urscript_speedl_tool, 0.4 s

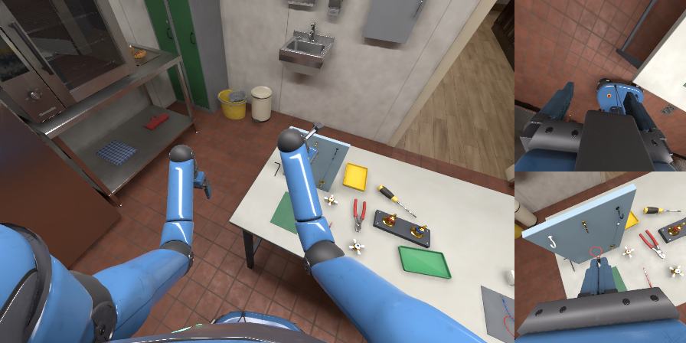R 190 579 545, 43 77 48, 75 -1 -66, 5. L -248 734 482, 0 100 0, 99 0 -15, 94. Base. Camera 895, 0 78 63, 100 0 0

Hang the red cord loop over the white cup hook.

speedl(in_tool([0.017, -0.148, 0.003, 0.27, 0.00, -0.33]), a=5) # right
rq_move(239) # right
speedl(in_tool([0.000, 0.000, 0.000, 0.00, 0.00, 0.00]), a=5) # left
rq_move(0) # left
set_base([0.000, 0.000, 0.000])
